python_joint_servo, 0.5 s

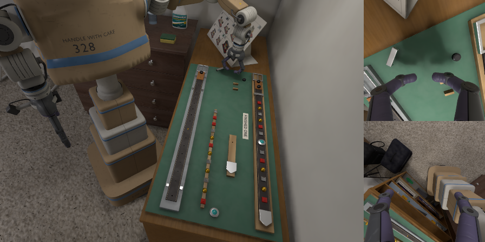R joints 129 35 -116 130 -68 21 3, 308 -236 214, 0 1 -100, -100 1 0, 126, tips 0 -74 146, 0 74 147. L joints 59 94 -79 86 -70 4 -73, 211 635 53, -1 -1 -100, 91 42 -1, 28, tips 0 23 130, 0 -22 131. Torso joints 514. Base. Camera 862 -160 757, -53 38 -76, 54 84 4
right.servo_j([2.255, 0.610, -2.026, 2.268, -1.180, 0.373, 0.045])
right.gripper.move(0.126)
right.move_thumb(0.000, -0.074, 0.146)
right.move_index(0.000, 0.074, 0.147)
left.servo_j([1.037, 1.645, -1.385, 1.496, -1.213, 0.070, -1.274])
left.gripper.move(0.028)
left.move_thumb(0.000, 0.023, 0.130)
left.move_index(0.000, -0.022, 0.131)
torso.move(0.514)
base.move(0.000, 0.000, 0.000)

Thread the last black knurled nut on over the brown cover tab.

right.servo_j([2.258, 0.612, -2.025, 2.270, -1.181, 0.376, 0.046])
left.servo_j([1.220, 1.359, -1.411, 0.872, -1.367, 0.070, -0.608])
left.move_index(0.000, -0.023, 0.131)
